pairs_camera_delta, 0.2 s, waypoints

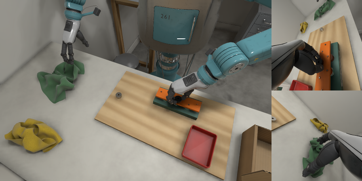R -249 -165 688, 5 57 82, -44 75 -49, 96, tips 15 -12 123, 21 106 124, 4 106 125. L 162 29 594, 5 57 82, 99 -16 5, 21, tips 14 -29 124, 21 -65 125, 4 -64 124. Base. Camera 592, -5 -56 -83

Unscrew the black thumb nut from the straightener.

R: position x=+0 y=+0 z=+0 | L: position x=+0 y=+0 z=+0 rotation rx=-0.7 ry=-9.3 rz=-13.2 grip=-15 thumb thumb_x=+2 thumb_y=-13 thumb_z=-4 index index_x=-1 index_y=+9 index_z=-3 middle middle_x=+0 middle_y=+1 middle_z=-1 | base forward=+0 left=+0 turn_left=+0.0
